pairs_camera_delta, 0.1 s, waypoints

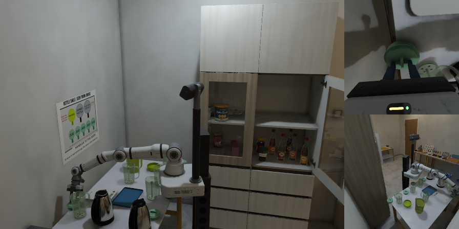R -744 656 2153, -8 99 -13, 98 5 -20, 34. Base. Camera 1255, -1 -96 -27

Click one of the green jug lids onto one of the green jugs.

position x=+0 y=-1 z=+0 grip=-34 | base forward=+0 left=+0 turn_left=+0.1
